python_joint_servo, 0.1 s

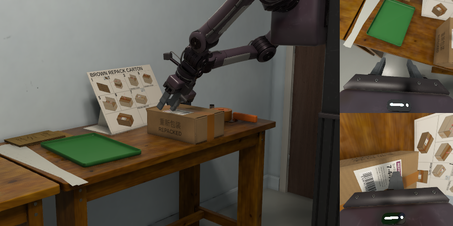R joints 41 -1 -69 65 -22 -73 8, 553 92 124, 53 -8 -84, 83 -14 54, 0. L joints 65 109 -106 127 -15 -19 89, 370 421 213, 57 -1 -82, -1 -100 0, 60. Torso joints 837. Base. Camera -504 1735 520, 54 -82 -21, -84 -55 0
right.servo_j([0.722, -0.025, -1.211, 1.130, -0.388, -1.268, 0.136])
right.gripper.move(0.000)
left.servo_j([1.126, 1.908, -1.844, 2.214, -0.270, -0.324, 1.561])
left.gripper.move(0.060)
torso.move(0.837)
base.move(0.000, 0.000, 0.000)

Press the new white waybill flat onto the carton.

right.servo_j([0.722, -0.025, -1.215, 1.118, -0.385, -1.257, 0.135])
left.servo_j([1.128, 1.907, -1.841, 2.212, -0.276, -0.323, 1.564])
